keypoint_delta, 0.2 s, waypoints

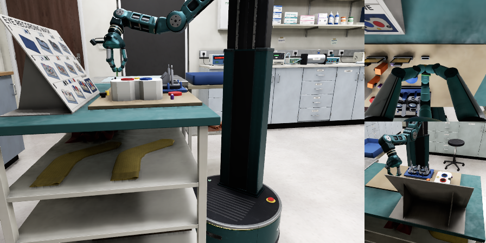R -311 49 1161, 0 100 0, 37 0 93, 5, tips 0 -10 151, 8 5 150, -12 7 152. Base. Camera 1014, 0 26 97, 100 1 0

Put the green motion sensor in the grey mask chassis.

R500479500502500505498500496t500506497i496498498m511493493 B500500500
